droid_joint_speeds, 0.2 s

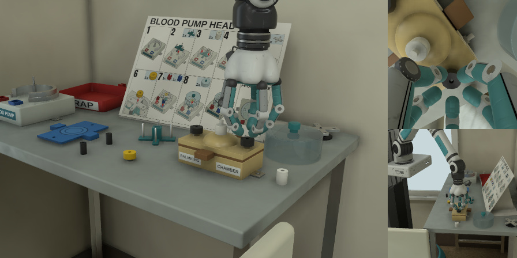R joints 24 40 97 0 43 52, 575 -224 91, 0 0 -100, 25 -97 0, 28, tips 0 -23 145, 21 -7 145, 12 17 145, -12 17 145, -21 -7 144. Torso joints 737. Base. Camera 2 -778 337, 59 75 -30, 79 -62 2

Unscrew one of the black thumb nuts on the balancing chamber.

[0.01, 0.12, 0.00, 0.00, -0.12, -0.01, 0.77, 0.000, -0.002, 0.008, 0.006, -0.001, 0.008, 0.008, 0.010, 0.005, -0.008, 0.010, 0.005, -0.009, -0.006, 0.005, 0.000, 0.000, 0.000, 0.00]
